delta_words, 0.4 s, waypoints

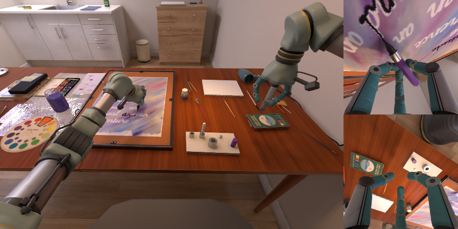R 323 330 425, 0 100 0, -100 0 5, 34, tips 0 -25 146, 22 13 147, -22 13 147. L -167 497 675, 15 77 63, -97 0 23, 10, tips 0 20 146, 5 -8 143, -7 -8 143. Base. Head 0 42. Camera 1309, 0 67 74, 100 0 0

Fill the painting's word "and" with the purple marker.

R right 0 open 1t500500500i500500500m500501500 L left 3 tipaway 0 close 10t500477487i485515487m514512490 B500500500
